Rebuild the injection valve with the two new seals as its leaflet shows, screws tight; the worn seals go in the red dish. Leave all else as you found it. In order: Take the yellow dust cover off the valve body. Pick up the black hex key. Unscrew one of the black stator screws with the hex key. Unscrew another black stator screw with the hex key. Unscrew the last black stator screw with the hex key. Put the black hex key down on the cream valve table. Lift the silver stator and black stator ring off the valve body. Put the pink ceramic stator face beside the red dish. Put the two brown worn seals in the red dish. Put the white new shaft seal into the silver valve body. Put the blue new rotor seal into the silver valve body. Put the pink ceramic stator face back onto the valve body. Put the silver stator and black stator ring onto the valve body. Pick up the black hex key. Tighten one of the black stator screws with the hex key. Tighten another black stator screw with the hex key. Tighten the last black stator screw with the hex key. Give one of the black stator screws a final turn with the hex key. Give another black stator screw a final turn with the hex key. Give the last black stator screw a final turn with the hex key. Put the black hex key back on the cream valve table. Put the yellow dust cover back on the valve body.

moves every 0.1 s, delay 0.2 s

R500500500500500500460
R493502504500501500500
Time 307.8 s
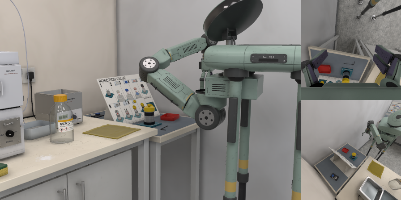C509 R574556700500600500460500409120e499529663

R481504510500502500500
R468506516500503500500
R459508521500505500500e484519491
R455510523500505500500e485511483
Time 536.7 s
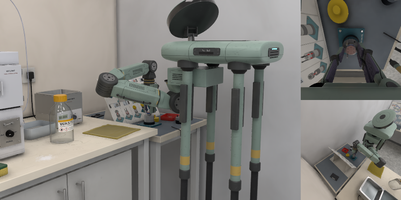C509 R498592744500600500581500441038e448548671

R527484508500501500500
R540494513500502500500
R545501514500503500500
R544505513
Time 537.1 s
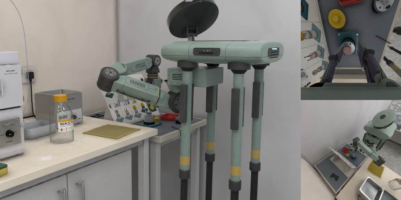C509 R506584747500600500580500440049e449542676

R544509513500502499500e504495553
R543513514500502499500e503510563
R543516514500503499500e507512563
R542519513e512512561
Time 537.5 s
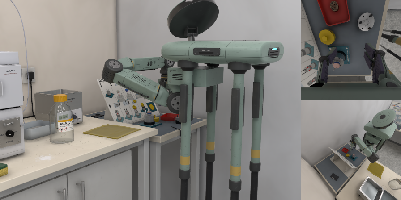C509 R527588753499600500578500437077e452535703

R539522511500502499500e514514556
R529522508500502499500e513510540
R513516504e506505516
R503509501e500504503
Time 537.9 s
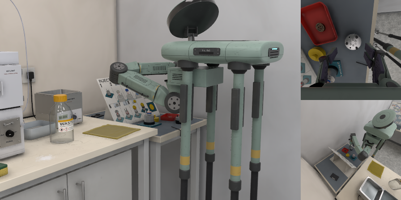C509 R542596757500600499576500435077e457539723

R499503500
R499501500
hold
hold
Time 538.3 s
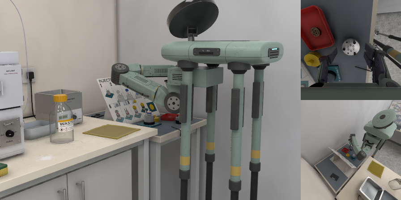C509 R544599758500600500576500435077e459540727

hold
hold
hold
R500510500
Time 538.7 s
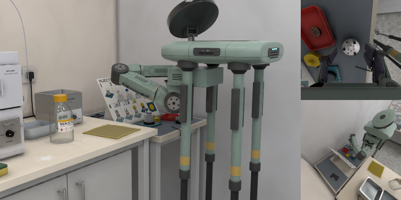C509 R544599758500600500576500435077e458540727

R500519500
R500523500
R500522500
R500515500
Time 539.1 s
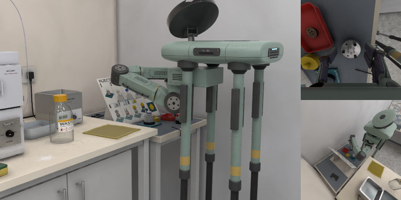C509 R544604758500600499576500435077e458542728

R499509500
hold
R500501499
R501500500500500500470
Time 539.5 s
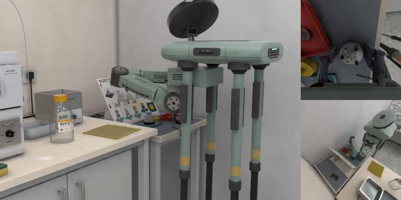C509 R543610758500600500576500435077e458544729

R500500500
hold
hold
hold
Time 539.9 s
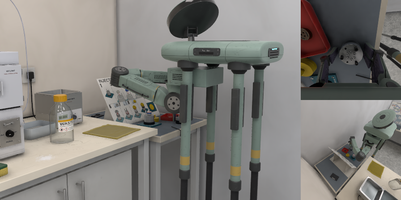C509 R543610758500600500576500435069e458544729

hold
hold
hold
hold
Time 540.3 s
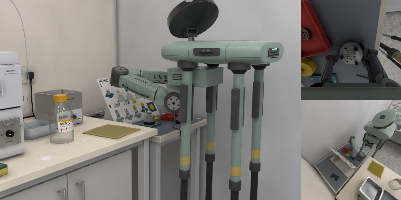C509 R543610758500600500576500435055e458544729

hold
hold
R500484500
R498468499
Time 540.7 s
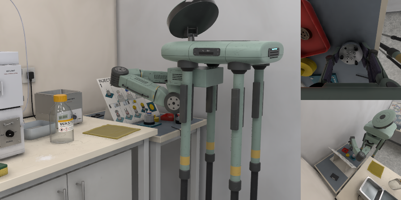C509 R543610758500600500576500435055e458544729

R486463496
R471465492
R462471488500500500500e480509457
R459475487
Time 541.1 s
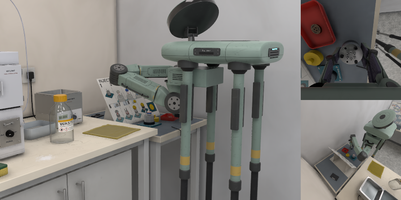C509 R539598757500600500576500435055e457541724

R458476487
R457477487e492497446
R456482487e495495443
R455487486e500495442
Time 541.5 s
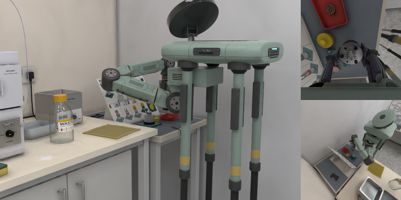C509 R522587751501600500576500435055e449546705

R454494486e504496441
R458500487e506499449
R474507492e503504470
R490511498e500505489
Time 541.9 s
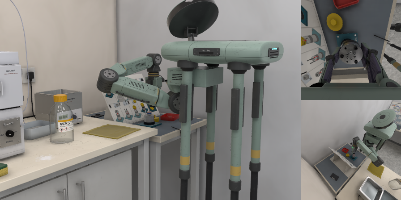C509 R503583746501600500576499435055e448544679

hold
R501502500
hold
R500499500
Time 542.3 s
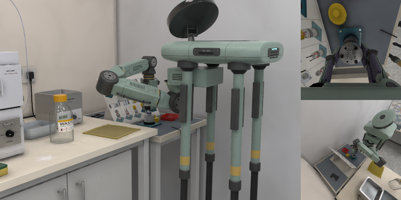C509 R498586745500600500576500435055e448546672

hold
hold
hold
hold
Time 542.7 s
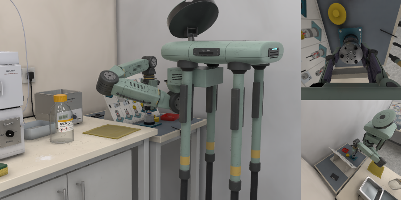C509 R498587744500600500576500435055e448546672

R500500500500499500500
R500502499
R500504499
R500506500
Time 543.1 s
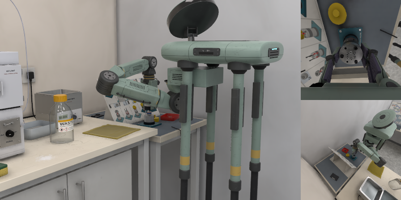C509 R498587744500600500576500435055e448546672

R500507500
R500508500
R500505500
hold
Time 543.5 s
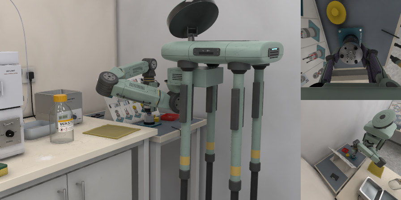C509 R498590744500600500576500435055e448547671

R500499500
hold
hold
R500503500
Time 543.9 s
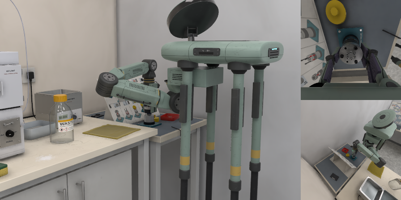C509 R498591744500600500576500435055e448548671

R500507500
R500508500
R500508500
R500506500
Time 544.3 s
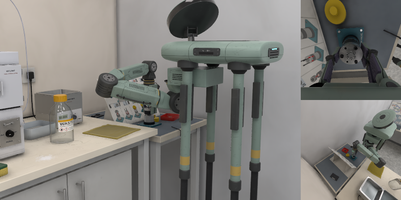C509 R498593744500600500576500435055e448549671

hold
R500501500
hold
hold
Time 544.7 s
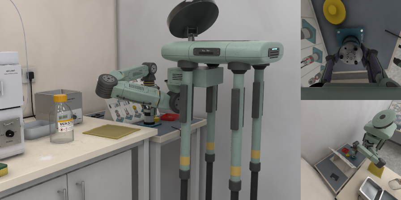C509 R498595744500600500576500435055e447550671

R500502500500499500519
hold
hold
hold
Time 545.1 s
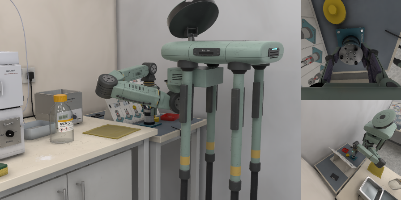C509 R498596744500600500577500436062e447550671

hold
hold
R500496500
R500481500
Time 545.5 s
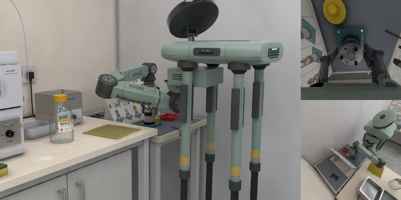C509 R498596744500600500577500436074e447550671

R500466500
R501466500
R501473500
R500483500
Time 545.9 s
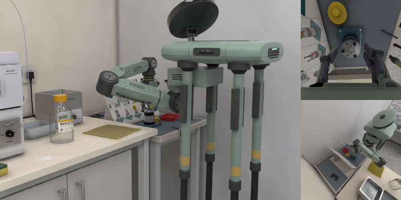C509 R498585744500600500577500436074e449544671

R500491500
hold
hold
hold
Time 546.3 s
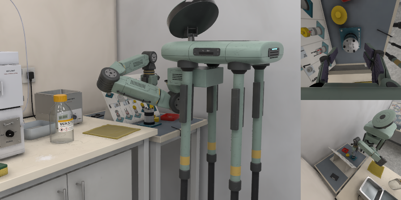C509 R498580744500600500577500436074e450542672

B498500500
B490501500
B477501500
B462502500
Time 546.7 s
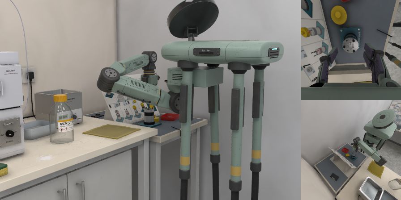C509 R498580744500600500577500436074e450542672

B450502500
B443502500
B440502501
B441502501
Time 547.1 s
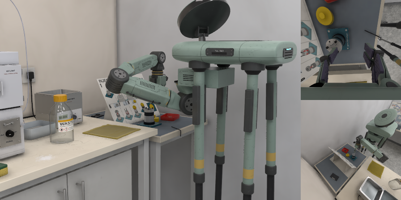C509 R512580734500600500577500436074e461542663

B445502500
B454502500
B467501500
R498501501 B481501500
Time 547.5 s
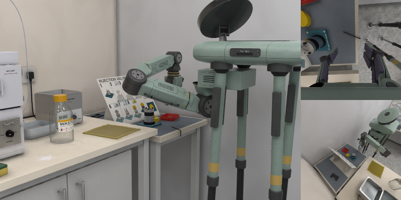C509 R535579718500600500577500436074e486542645

hold
hold
hold
hold
